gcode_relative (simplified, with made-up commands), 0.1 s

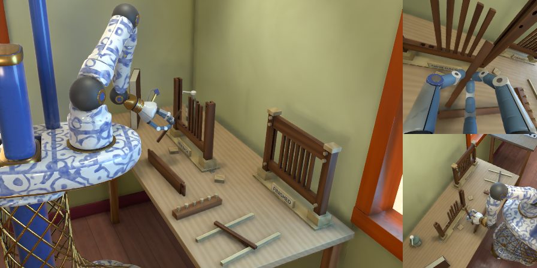R 403 283 888, 83 -3 -56, -11 -99 -11, 12, tips 0 -18 147, 9 7 145, -10 7 145. Base. Camera -12 -1296 1635, 30 85 -44, 95 -32 4

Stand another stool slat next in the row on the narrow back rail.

G91 G1 X-1.6 Y21.3 Z3.3 A-2.3 B-2.9 C2.1 S0.0
M100 (index) -2.3 1.0 -0.8
M100 (middle) 3.2 1.2 -1.3
